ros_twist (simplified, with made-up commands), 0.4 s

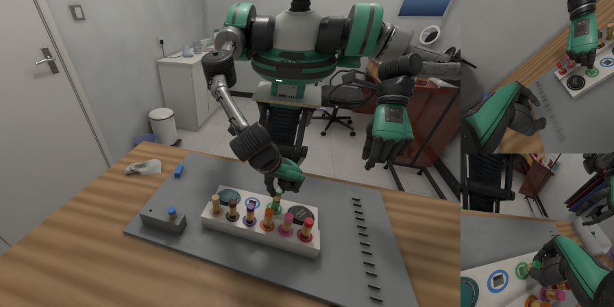R 516 44 883, 0 0 -100, -71 71 0, 4, tips 15 33 124, 15 62 125, 7 43 68, -10 41 60, -21 40 55. L 427 243 971, -1 -1 -100, -100 -1 1, 15, tips 15 -26 125, 16 -68 126, 6 -43 74, -10 -40 66, -21 -39 60. Base. Camera 928 51 1292, -77 -26 -59, -32 95 0

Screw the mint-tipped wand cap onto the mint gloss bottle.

right_twist: {linear: {x: 0.000, y: 0.000, z: -0.004}, angular: {x: -0.01, y: 0.00, z: -1.47}}
right_gripper: {position: 0.000}
right_thumb: {thumb_x: 0.000, thumb_y: 0.000, thumb_z: 0.000}
right_index: {index_x: 0.000, index_y: 0.000, index_z: 0.000}
right_middle: {middle_x: 0.000, middle_y: 0.000, middle_z: -0.008}
right_ring: {ring_x: 0.000, ring_y: 0.002, ring_z: -0.007}
right_little: {little_x: -0.001, little_y: 0.003, little_z: -0.006}
left_twist: {linear: {x: 0.000, y: 0.000, z: 0.000}, angular: {x: 0.00, y: 0.00, z: 0.00}}
left_gripper: {position: 0.015}
left_thumb: {thumb_x: 0.000, thumb_y: 0.000, thumb_z: 0.000}
left_index: {index_x: 0.000, index_y: 0.000, index_z: 0.000}
left_middle: {middle_x: 0.000, middle_y: 0.000, middle_z: 0.000}
left_ring: {ring_x: 0.000, ring_y: 0.000, ring_z: 0.000}
left_little: {little_x: 0.000, little_y: 0.000, little_z: 0.000}
cmd_vel: {linear: {x: 0.000, y: 0.000}, angular: {z: 0.000}}
